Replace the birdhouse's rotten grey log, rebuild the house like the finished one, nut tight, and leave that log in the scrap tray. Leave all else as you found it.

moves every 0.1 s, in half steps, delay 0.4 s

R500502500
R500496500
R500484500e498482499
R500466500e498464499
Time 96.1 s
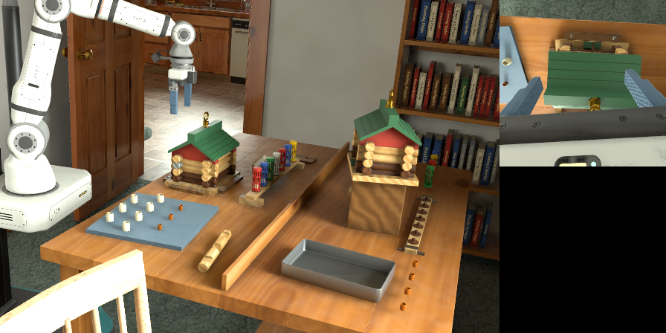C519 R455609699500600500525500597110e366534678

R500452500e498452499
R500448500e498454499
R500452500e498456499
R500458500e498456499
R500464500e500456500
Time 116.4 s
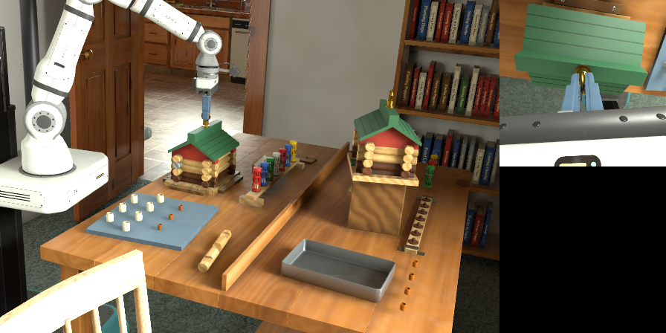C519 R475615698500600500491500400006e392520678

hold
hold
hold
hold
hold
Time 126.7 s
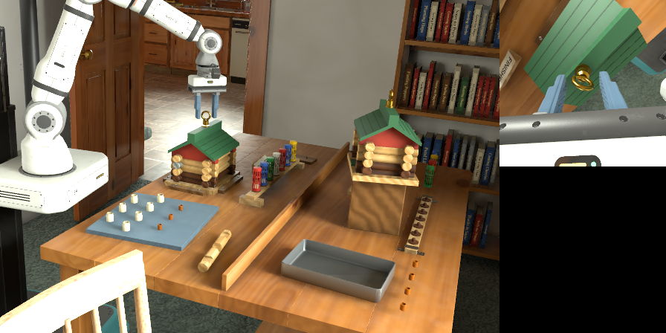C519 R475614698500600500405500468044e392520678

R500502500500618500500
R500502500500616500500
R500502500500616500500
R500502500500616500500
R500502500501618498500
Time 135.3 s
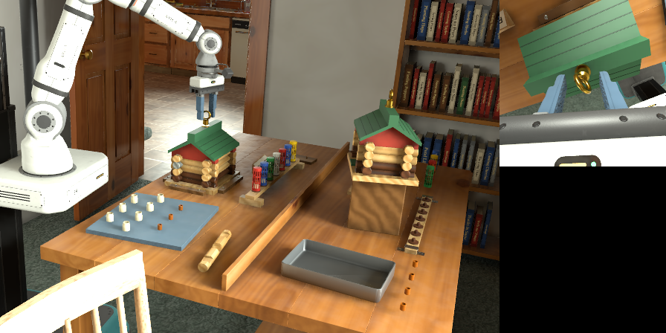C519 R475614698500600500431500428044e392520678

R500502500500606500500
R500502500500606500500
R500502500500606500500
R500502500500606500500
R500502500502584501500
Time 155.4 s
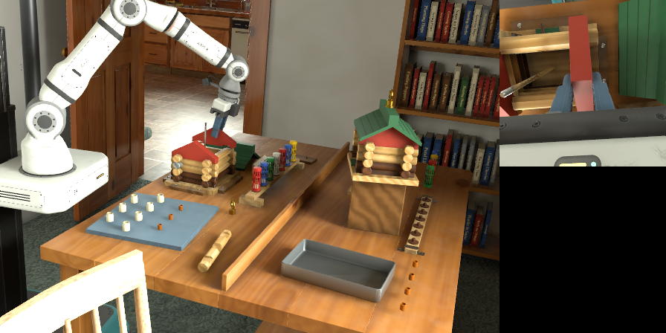C519 R483631714476597510537500593024e416534685

R500444412
R501480394
R499508386
R501524383
R500528384
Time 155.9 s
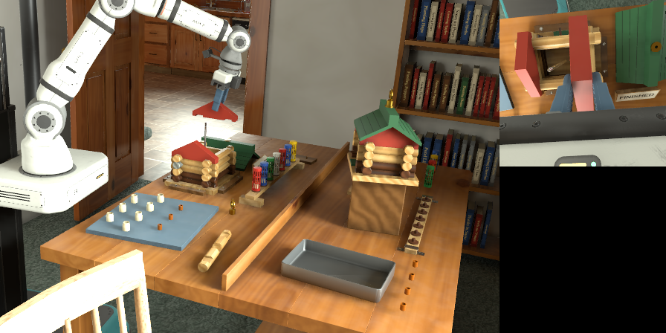C519 R483608708476597510537500593024e409528681

R500532384
R500540389498498499500
R500556396
R500574412
R501592431
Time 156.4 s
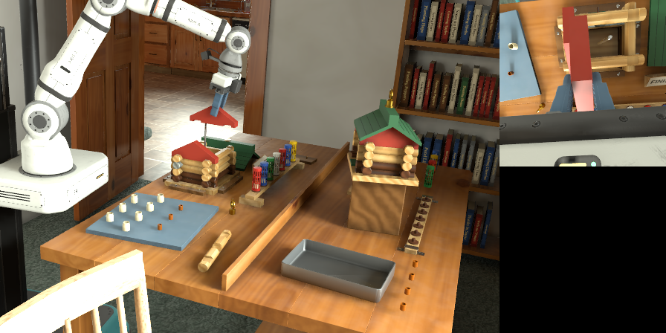C519 R483608679476596510538500593024e408527671

R500606456
R500614477
R501616491
R499614497
R500598500
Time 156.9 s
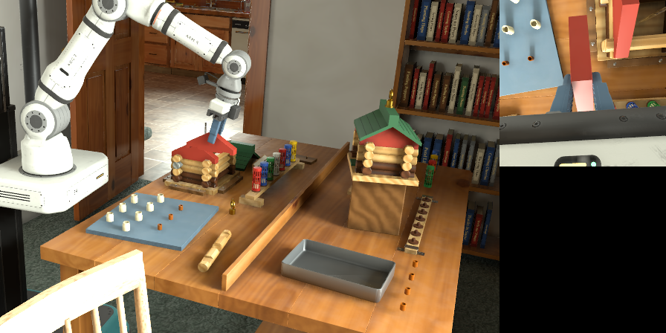C519 R484623655476597510537500593024e413530661

R500572500
R500548500
R499534502
R499522502
hold
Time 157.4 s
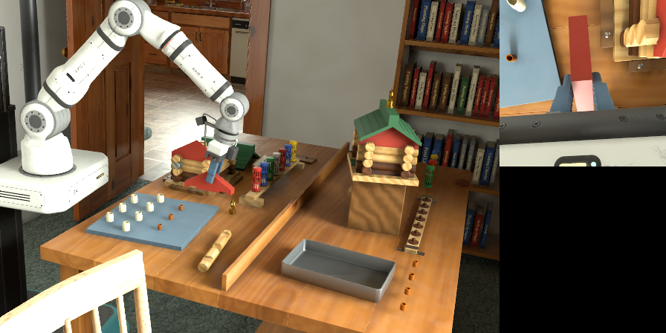C519 R484651652476597509537500593024e424539658

hold
hold
R500502500500500500520
hold
hold
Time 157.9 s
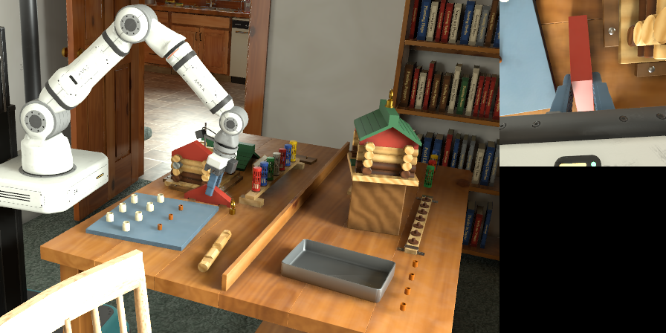C519 R484659652476597509537500593024e428543657

hold
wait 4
R500492500
R500472500
R500452500
R500440500
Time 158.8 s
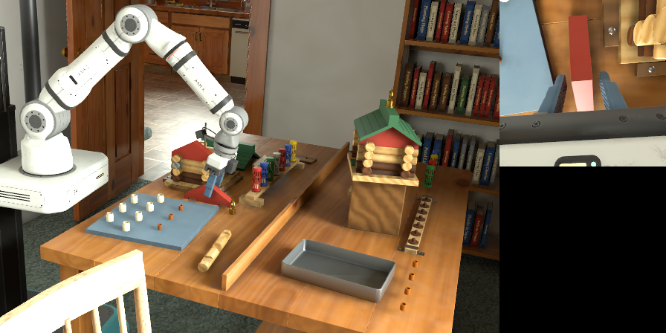C519 R484659652476597509537500593044e428543657

R496428507
R493412517
R483404534
R473410554
R465428572
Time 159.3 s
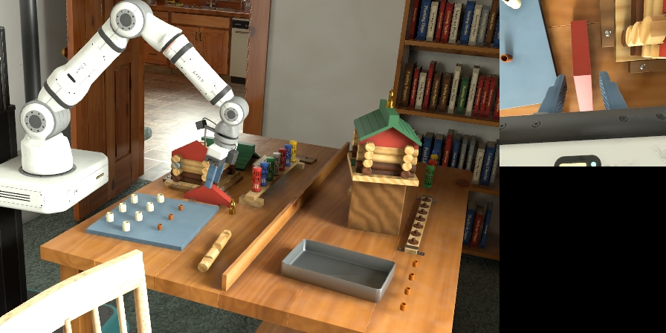C519 R484651652476597509537500593044e424539658

R460448585
R457470593
R456494595
R465522577
R480550542
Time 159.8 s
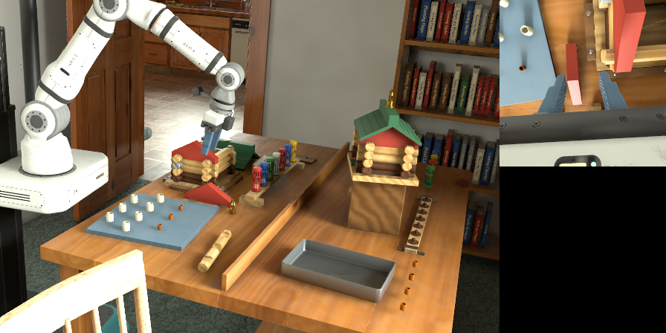C519 R479628662476597509537500593044e411529664

R495562513
R500554500
R498534499
hold
R501504498
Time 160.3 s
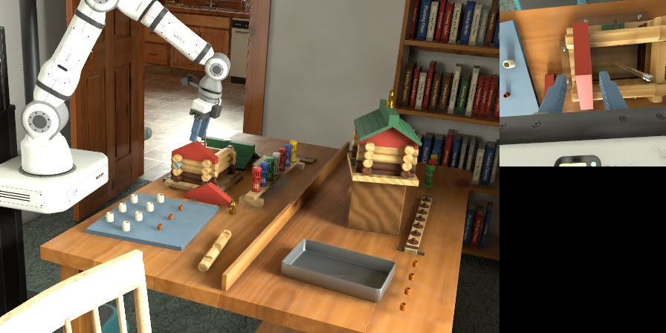C519 R469629682476597509537500593044e404525672

hold
hold
R500502500500500500460
R500502500500500500460
R500502500500500500460
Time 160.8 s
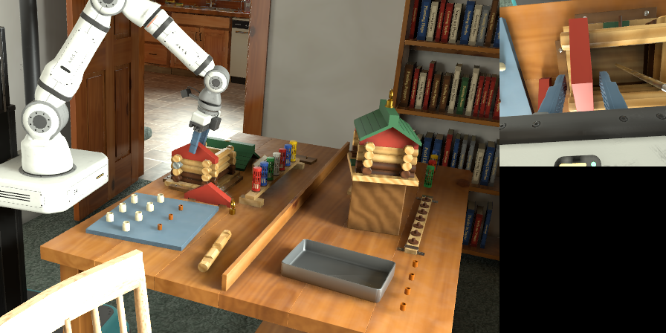C519 R469636682476597509537500593044e407527672

R500502500500500500466
hold
hold
R500492500
R500474500
R502458497501502498500
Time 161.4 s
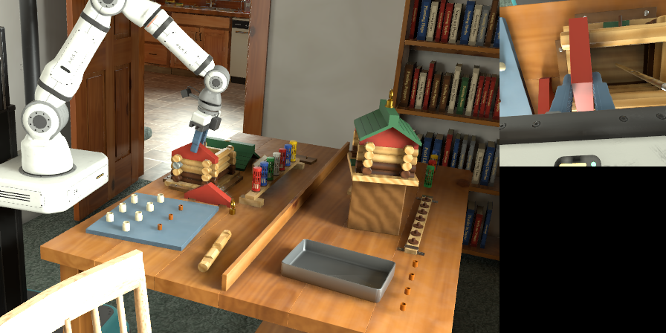C519 R469636682476597509537500593024e407527672

R506448490499508497500
R514454476498518499500
R525468461497528498500
R532488449495536497500
R534500446495538497500
